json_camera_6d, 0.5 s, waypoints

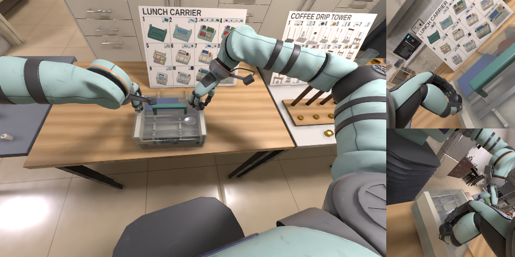R 28 -80 492, -6 50 86, -87 39 -29, 18, tips 13 22 104, 18 52 105, 4 53 105. L -180 -76 474, -6 51 86, 16 85 -49, 19, tips 13 -23 104, 18 -54 105, 3 -54 105. Base. Camera 507, 6 -50 -86
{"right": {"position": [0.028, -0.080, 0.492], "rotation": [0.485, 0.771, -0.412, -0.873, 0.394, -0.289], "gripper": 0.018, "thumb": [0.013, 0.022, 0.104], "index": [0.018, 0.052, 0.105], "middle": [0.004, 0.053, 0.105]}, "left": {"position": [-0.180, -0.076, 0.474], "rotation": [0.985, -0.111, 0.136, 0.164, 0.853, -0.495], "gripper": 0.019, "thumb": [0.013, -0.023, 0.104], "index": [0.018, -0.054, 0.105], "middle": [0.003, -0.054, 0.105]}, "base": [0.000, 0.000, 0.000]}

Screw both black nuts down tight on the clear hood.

{"right": {"position": [0.026, -0.080, 0.492], "rotation": [-0.473, 0.748, -0.466, -0.879, -0.433, 0.198], "gripper": 0.003, "thumb": [0.015, 0.039, 0.099], "index": [0.017, 0.041, 0.101], "middle": [0.004, 0.047, 0.103]}, "left": {"position": [-0.180, -0.074, 0.473], "rotation": [0.678, 0.655, -0.334, -0.732, 0.559, -0.390], "gripper": 0.003, "thumb": [0.014, -0.039, 0.099], "index": [0.017, -0.045, 0.102], "middle": [0.004, -0.048, 0.103]}, "base": [0.000, 0.000, 0.000]}
